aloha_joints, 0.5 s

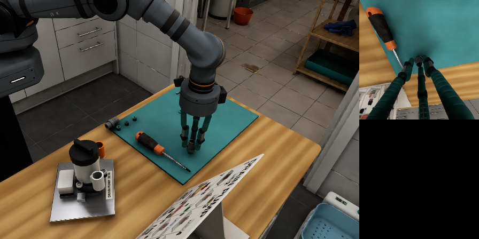R joints -74 44 65 56 -18 69 -20, 530 396 52, -1 0 -100, -51 86 1, 29. Torso joints 774. Base. Camera 879 -121 672, -47 60 -65, 74 67 8
[-1.293, 0.776, 1.141, 0.981, -0.322, 1.201, -0.349, 0.23, 0.774, 0.000, 0.000, 0.000]

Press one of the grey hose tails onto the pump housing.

[-1.295, 0.780, 1.151, 0.981, -0.317, 1.185, -0.345, 0.10, 0.774, 0.000, 0.000, 0.000]
